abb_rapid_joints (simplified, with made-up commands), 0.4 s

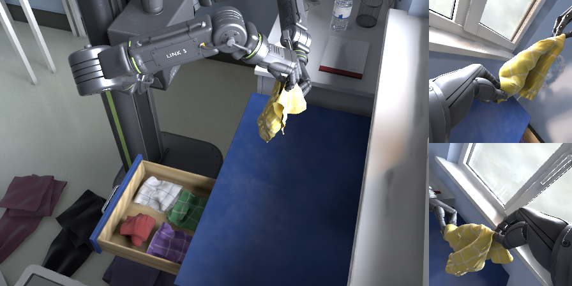R joints -10 131 34 93 130 -56 9, 507 -270 573, 14 12 -98, 94 30 17, 0, tips 13 38 102, 18 48 105, 3 46 104, -10 43 102, -23 44 92. L joints 104 23 -103 96 139 -8 40, 503 -156 413, -38 -87 -32, -91 40 0, 0, tips 12 -35 106, 17 -43 106, 3 -40 106, -10 -38 102, -23 -40 91. Torso joints 566. Base. Camera 606 -992 1217, -23 60 -77, 95 32 -3
T_ROB_R: MoveAbsJ [-9.9,131.2,34.2,93.3,130.3,-56.4,9.0], v10, fine, tool0;
T_ROB_R: g_MoveTo 0.0;
T_ROB_R: Set_thumb [13.3,37.9,101.6];
T_ROB_R: Set_index [18.1,48.2,105.0];
T_ROB_R: Set_middle [3.0,46.1,104.1];
T_ROB_R: Set_ring [-10.3,43.0,102.2];
T_ROB_R: Set_little [-23.2,43.9,91.7];
T_ROB_L: MoveAbsJ [103.8,22.8,-103.2,95.8,138.6,-7.5,40.4], v10, fine, tool0;
T_ROB_L: g_MoveTo 0.0;
T_ROB_L: Set_thumb [12.2,-34.7,105.8];
T_ROB_L: Set_index [16.6,-43.0,105.7];
T_ROB_L: Set_middle [2.6,-39.8,106.3];
T_ROB_L: Set_ring [-10.5,-38.3,101.7];
T_ROB_L: Set_little [-22.8,-40.2,91.5];
Set_torso [566.1];
Set_base [0.0,0.0,0.0];

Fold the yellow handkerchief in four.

T_ROB_R: MoveAbsJ [-9.3,127.5,33.0,94.6,130.3,-56.6,8.6], v40, fine, tool0;
T_ROB_R: Set_thumb [14.5,50.2,95.8];
T_ROB_R: Set_index [17.1,37.5,100.8];
T_ROB_R: Set_middle [3.5,43.3,103.1];
T_ROB_R: Set_ring [-10.3,43.5,102.2];
T_ROB_R: Set_little [-23.1,43.8,91.7];
T_ROB_L: MoveAbsJ [114.9,22.2,-105.4,92.5,134.4,-22.8,42.5], v150, fine, tool0;
T_ROB_L: g_MoveTo 0.1;
T_ROB_L: Set_thumb [15.2,-61.0,94.9];
T_ROB_L: Set_index [16.3,-28.7,99.7];
T_ROB_L: Set_middle [4.1,-31.8,102.0];
T_ROB_L: Set_ring [-10.4,-38.3,101.8];
T_ROB_L: Set_little [-22.7,-40.1,91.5];
Set_base [-0.2,-0.1,0.0];
